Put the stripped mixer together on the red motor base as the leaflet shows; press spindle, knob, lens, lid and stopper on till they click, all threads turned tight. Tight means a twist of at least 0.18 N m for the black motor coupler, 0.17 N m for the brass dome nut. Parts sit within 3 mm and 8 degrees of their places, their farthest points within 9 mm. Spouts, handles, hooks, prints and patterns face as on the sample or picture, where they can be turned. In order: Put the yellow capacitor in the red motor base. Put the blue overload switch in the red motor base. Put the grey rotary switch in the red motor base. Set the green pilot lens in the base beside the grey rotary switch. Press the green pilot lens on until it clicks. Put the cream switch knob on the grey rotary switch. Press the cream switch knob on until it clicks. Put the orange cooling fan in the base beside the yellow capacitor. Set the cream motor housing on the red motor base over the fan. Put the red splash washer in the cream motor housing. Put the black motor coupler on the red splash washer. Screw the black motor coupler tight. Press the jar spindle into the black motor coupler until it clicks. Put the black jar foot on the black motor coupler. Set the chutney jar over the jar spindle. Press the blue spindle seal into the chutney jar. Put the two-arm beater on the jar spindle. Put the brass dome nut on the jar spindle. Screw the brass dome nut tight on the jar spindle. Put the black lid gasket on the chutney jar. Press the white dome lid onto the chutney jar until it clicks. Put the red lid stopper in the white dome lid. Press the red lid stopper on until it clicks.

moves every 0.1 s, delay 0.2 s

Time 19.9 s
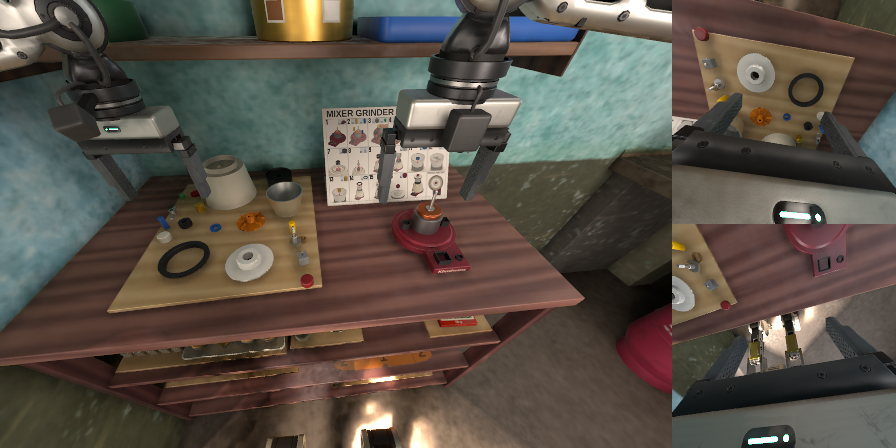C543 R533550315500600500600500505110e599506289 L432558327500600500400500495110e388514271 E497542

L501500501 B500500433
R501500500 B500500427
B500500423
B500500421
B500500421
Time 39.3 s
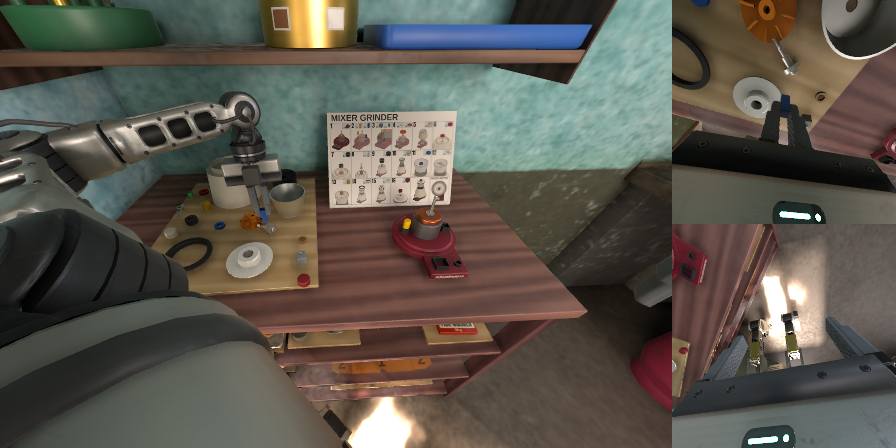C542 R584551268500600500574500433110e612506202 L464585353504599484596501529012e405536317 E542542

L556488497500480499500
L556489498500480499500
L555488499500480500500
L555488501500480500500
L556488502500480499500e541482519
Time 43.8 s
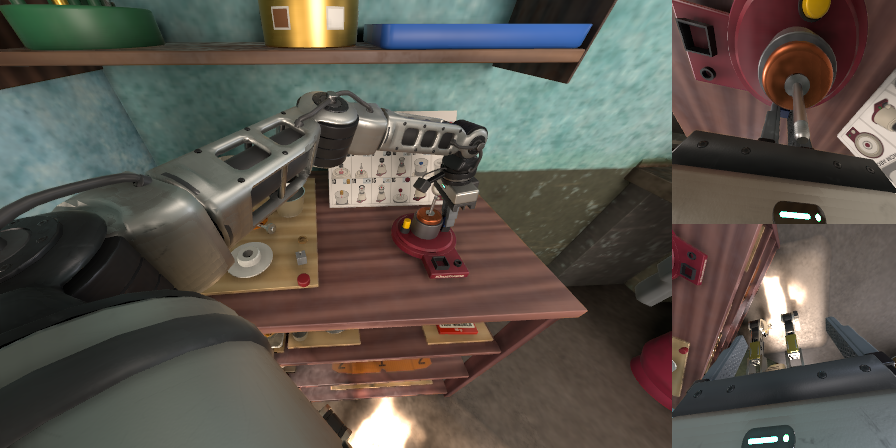C542 R584550268500600500574500433110e612506202 L573599359518598501495500600020e497532333 E542542

hold
L500497500
L500493500
L500485500
L499476500
L495468499500502500500
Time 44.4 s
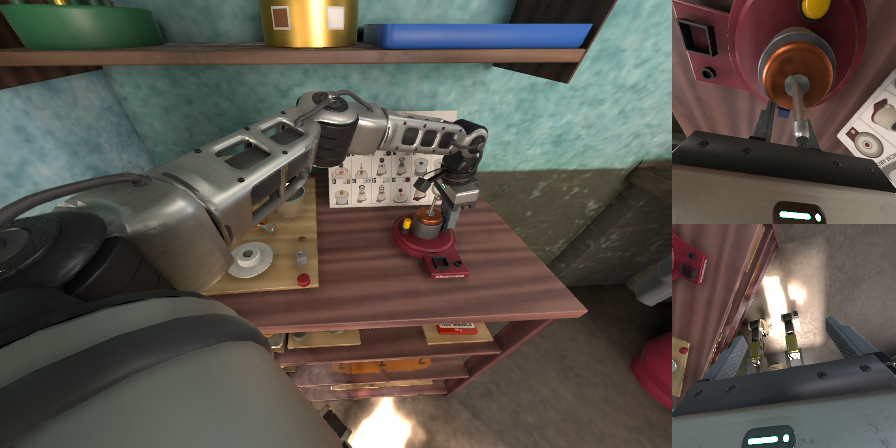C542 R584550268500600500574500433110e612506202 L573597359518598501495500600025e497530333 E542542

L489464497500505501500
L481463495500508502520
L472463493500511502500
L464470491500515502500
L458482489500517502500
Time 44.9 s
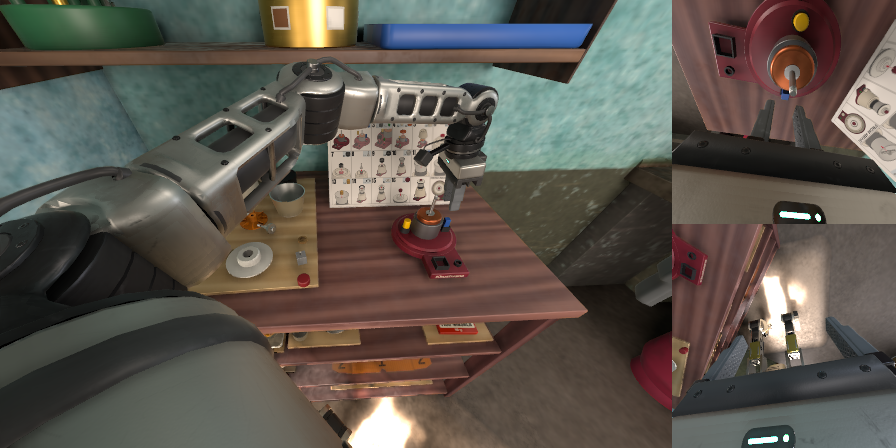C542 R584550268500600500574500433110e612506202 L567579357516599500504500600045e487520336 E542542

L455496488500518503500
L454506489500519503500
L453512489500519503500
L453515489501519503500e458503502
L453517488501519503500
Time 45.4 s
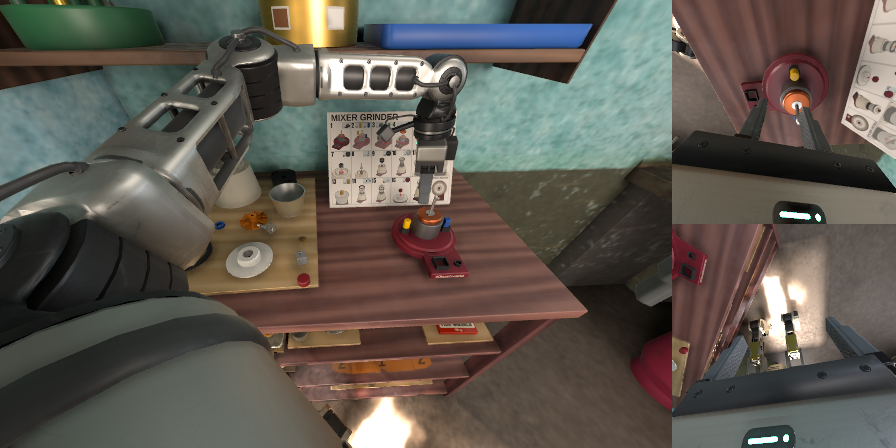C542 R584550268500600500574500433110e612506202 L544574352512599496536499593045e465518340 E542542

L453517488501519503500
L453516489501519503500
L453516489501519502500
L454516489501519502500
L454516489502519503500
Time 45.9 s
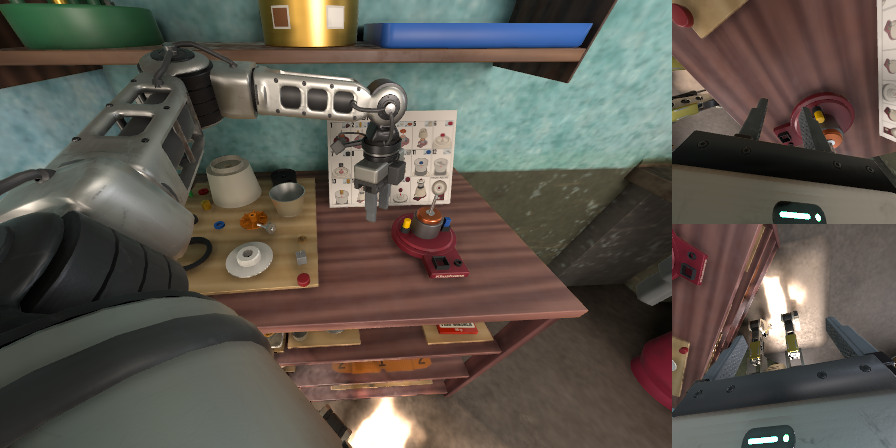C542 R584550268500600500574500433110e612506202 L519583346506600496566499575045e442522339 E542542

L454516489502519502500
L453516489502519502500
L454516490502518502500
L457515490502518502500
L465513492501515501500
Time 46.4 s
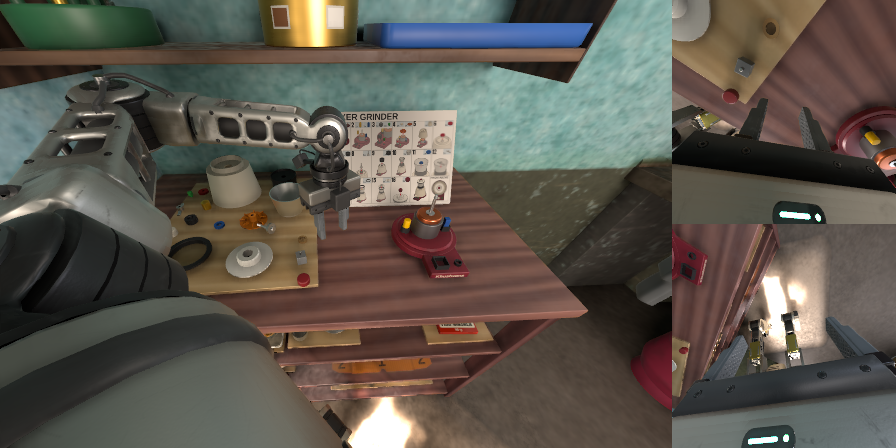C542 R584550268500600500574500433110e612506202 L494591340501600498588500548045e420530330 E542542

L475509494501510501500
L486505497501505501500
hold
L500500500500501500500
hold
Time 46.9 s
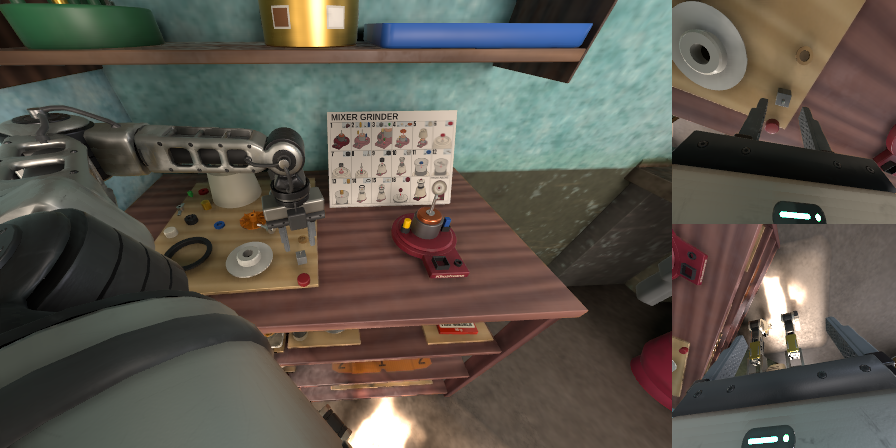C542 R584550268500600500574500433110e612506202 L480596337500600500596500530045e410535322 E542542

L500500500
hold
L500502500
L500506500
L500512500
L500518500
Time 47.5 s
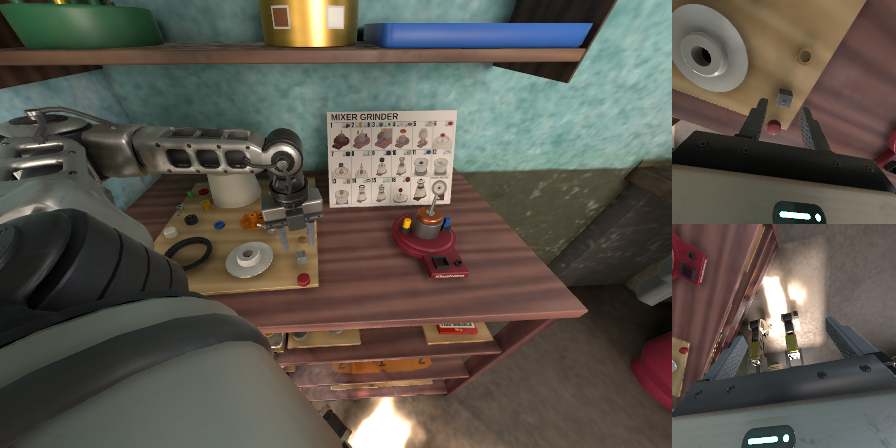C542 R584550268500600500574500433110e612506202 L480597337500600500596500529045e410535322 E542542

L500519499499500500500
L500515500
L500508500
L500503500
hold
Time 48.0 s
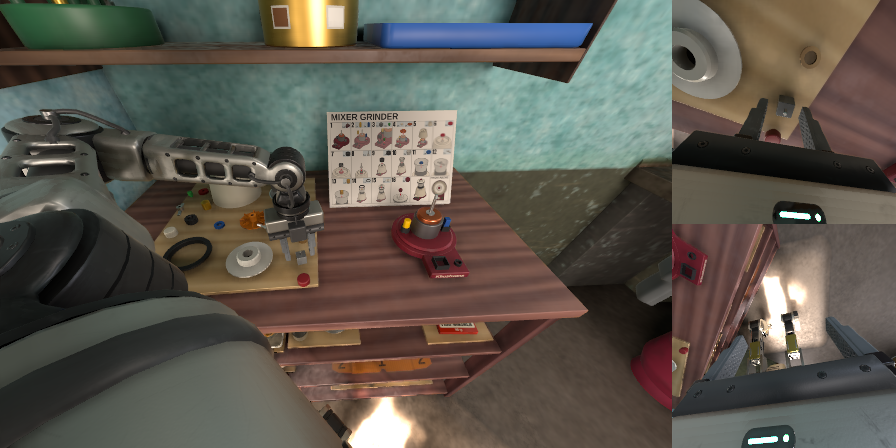C542 R584550268500600500574500433110e612506202 L480605336500600499596500529045e411535323 E542542

hold
L500500500500500500460
L500500500500500500460
L500500500500500500464
hold
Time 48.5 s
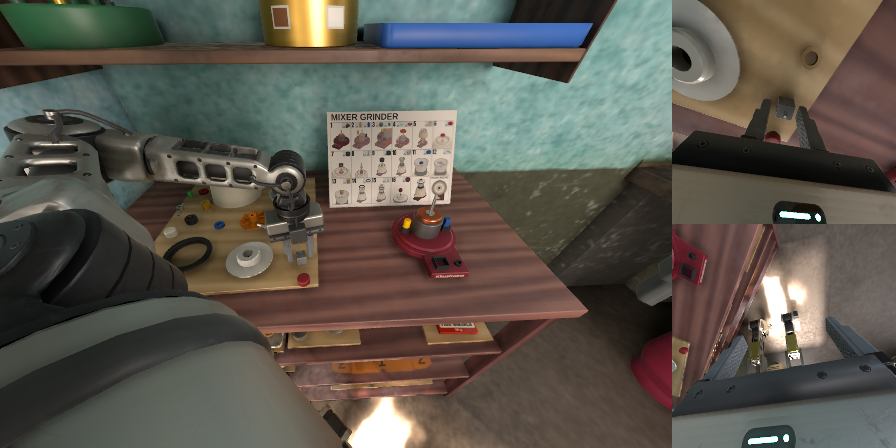C542 R584550268500600500574500433110e612506202 L480605336500600499596500529021e411535323 E542542

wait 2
L502496500
L505492500
L514488499500501500500
L526487498500503500500e523489517
L539489497500504500500e537483526
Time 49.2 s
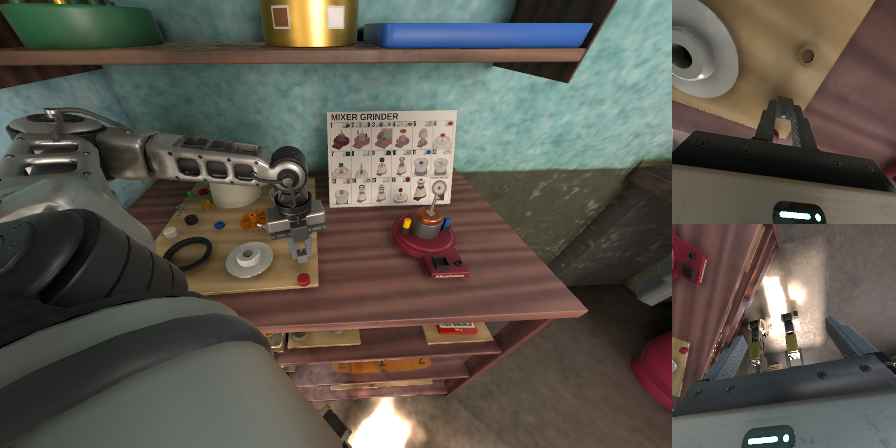C542 R584550268500600500574500433110e612506202 L483602336500600500596500529021e413534325 E542542

L547493497500504500500
L551495496500504500500
L553495496500505500500
L553495496500505499500
L552496497500505499500e553490511
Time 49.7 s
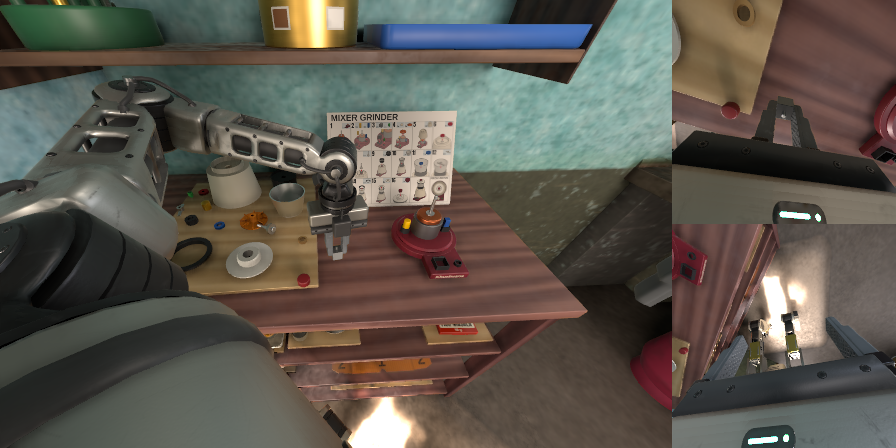C542 R584551268500600500574500433110e612506202 L507598334499600500598501521021e438527338 E542542

L552495497501504499500
L552494497501504500500
L552495496500505500500
L552496496500505499500
L552496497500505499500
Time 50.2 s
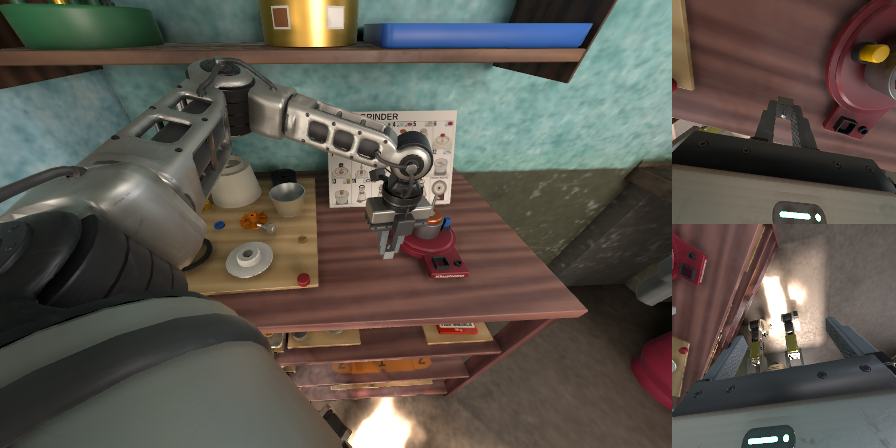C542 R584550268500600500574500433110e612506202 L535596332499600500599501512021e466523341 E542542

L550496497500504499500
L542499497500504500500
L531503498501503500500
L518505499
L507506500
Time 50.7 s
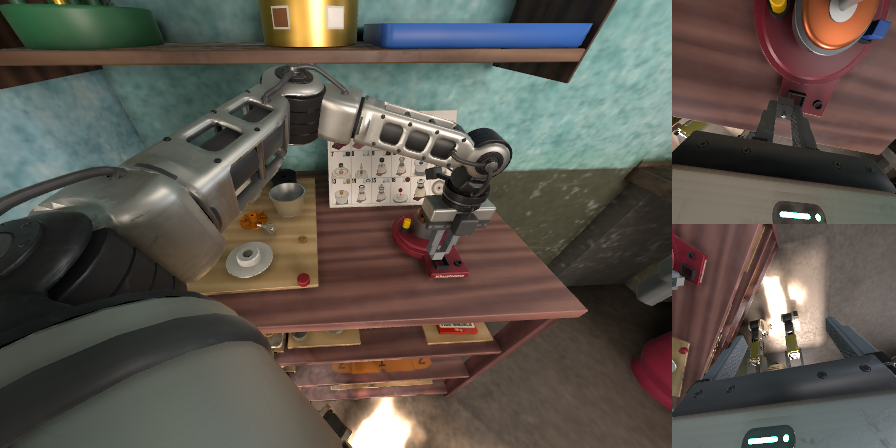C542 R584550268500600500574500433110e612506202 L559595331499600500600501505021e489525336 E542542

hold
hold
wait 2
L500502500
L500504501499500500500
L500507501
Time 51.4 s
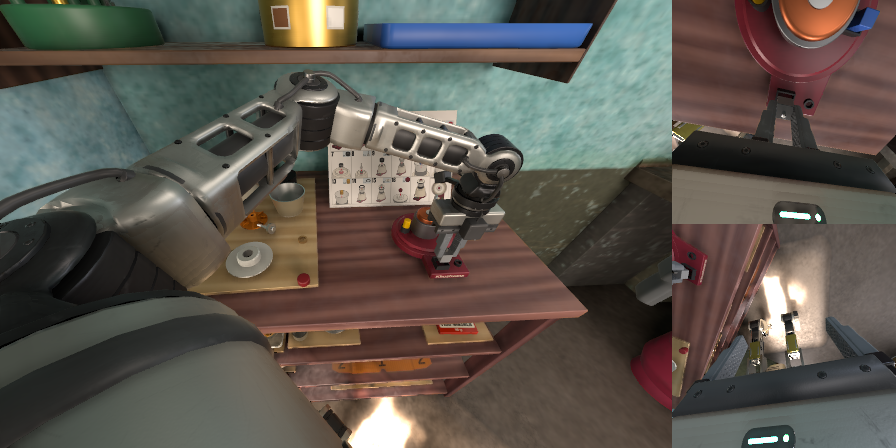C542 R584550268500600500574500433110e612506202 L561596331500600501600500505021e491526336 E542542

L500509500
L500510500
L500509500
L500507500
L500505500
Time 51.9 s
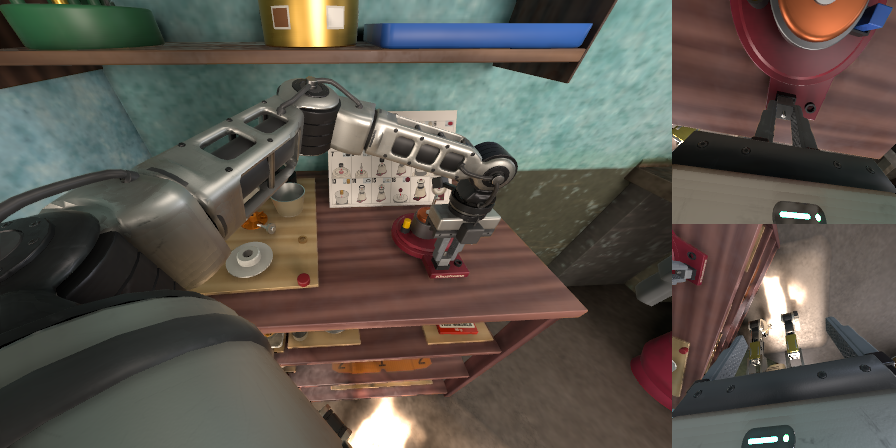C542 R584550268500600500574500433110e612506202 L561601331500600500600500505021e491529336 E542542

hold
hold
L499501500500500500513
hold
hold
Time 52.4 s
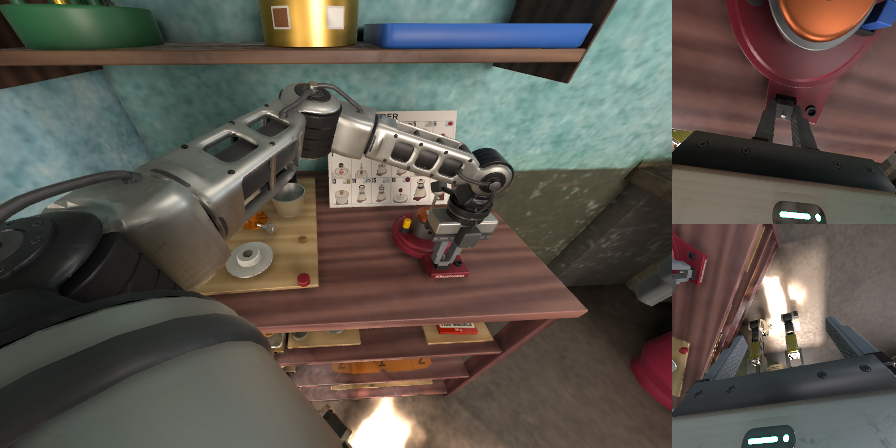C542 R584550268500600500574500433110e612506202 L561602331500600500600500505029e491529336 E542542

hold
L500499500
L500495500
L500489500
L495482502
L488477504501501500503
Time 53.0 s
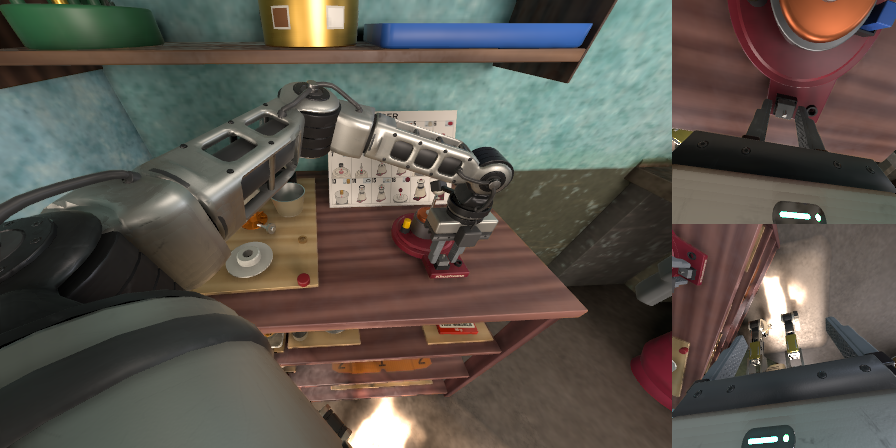C542 R584550268500600500574500433110e612506202 L561600331500600500600500505034e491528336 E542542

L475480509503501500500
L461488514504502500500e462487510
L451495517504502500500e453489510
L448498517505502500500
L446500516506502500500
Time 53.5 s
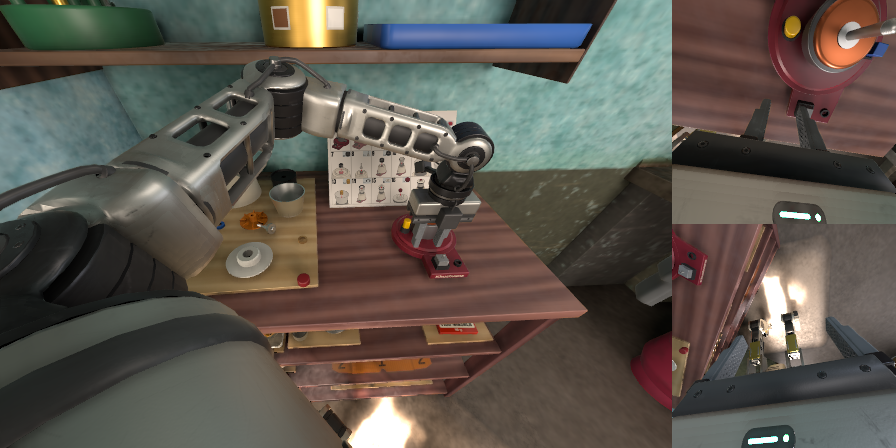C542 R584551268500600500574500433110e612506202 L545593337500600505600500502037e475522340 E542542

L446500516505502500500
L445499515505502501500
L445499515505502501500
L445499515506502501500
L446499515506502500500
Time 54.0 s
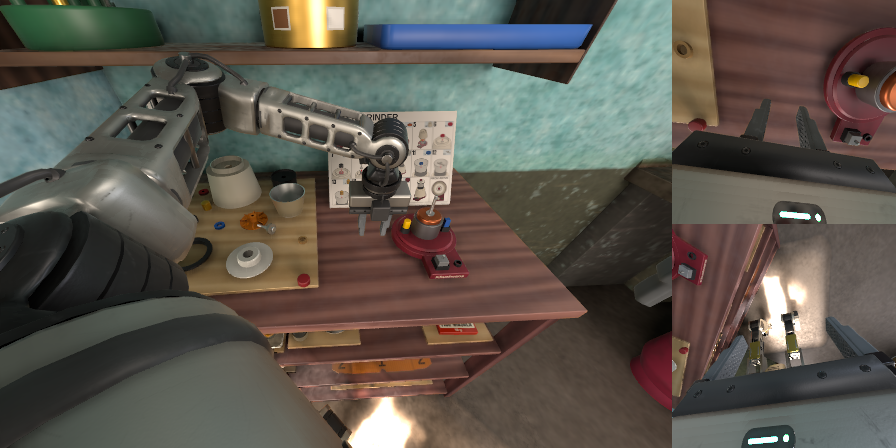C542 R584551268500600500574500433110e612507202 L513592346501599516600499498037e445523340 E542542

L445499514505502500500
L445500514505502500500
L445500515505502501500
L446499515505502501500
L446498516506502500500
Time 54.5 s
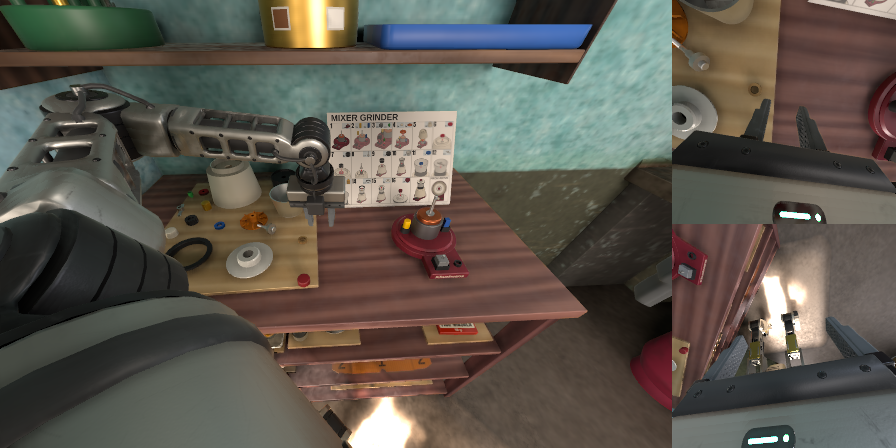C542 R584551268500600500574500433110e612507202 L487592353502597525600499494037e415532326 E542542

L446499516506502500500e462529454
L446499517505502500500
L447500518505502500500
L446500519506502500500
L447499520506502500500e486517463
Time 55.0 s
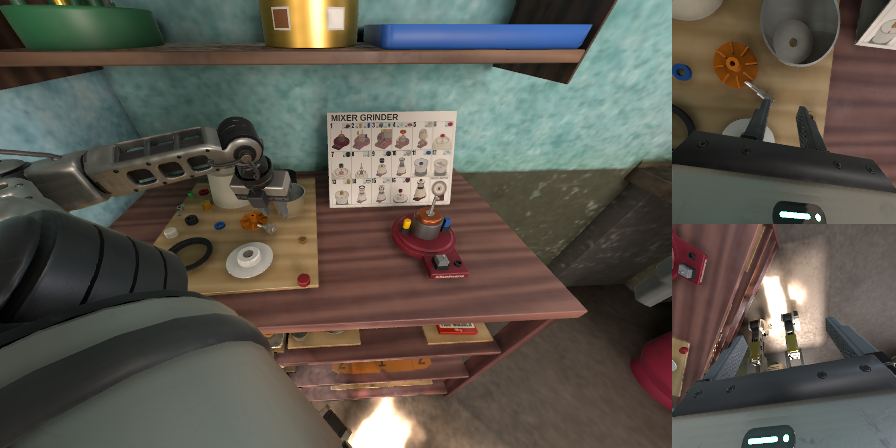C542 R584551268500600500574500433110e612506202 L458591362504594534600499490037e396546303 E542542

L448498521505502500500e491515470
L449498523505502500500e494511476
L450499525506503499500e496507481
L450499526506503499500e498506488
L451499527506502500500e500504496
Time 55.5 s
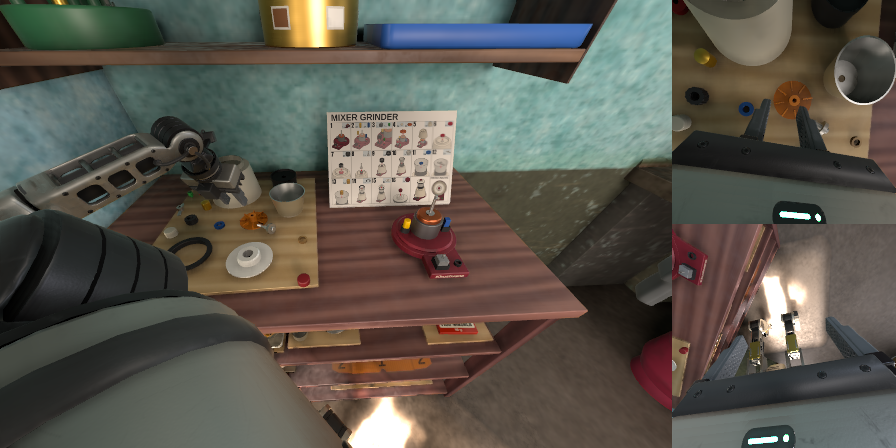C542 R584550268500600500574500433110e612506202 L430590374507590543599499486037e391552288 E542542

L452498529506502500500e501503501
L453498530505502500500e502500507
L454499531505502499500e504500513
L455500533506502499500e505497518
L456503533506502500500e507496523
